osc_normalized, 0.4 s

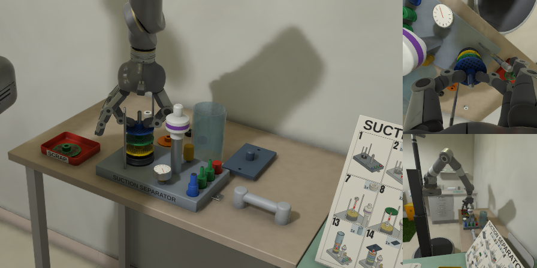R 453 -234 127, -1 3 -100, -26 97 3, 18, tips 0 -20 158, 30 95 176, 0 21 160, -30 95 176. Base. Camera -741 -644 782, 86 18 -47, 24 -97 6

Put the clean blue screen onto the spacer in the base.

[0.000, 0.000, 0.000, 0.000, 0.000, 0.000, 0.61, 0.000, -0.056, 0.002, 0.000, 0.044, -0.025, 0.000, 0.046, 0.000, 0.000, 0.045, -0.025, 0.000, 0.000, 0.000]
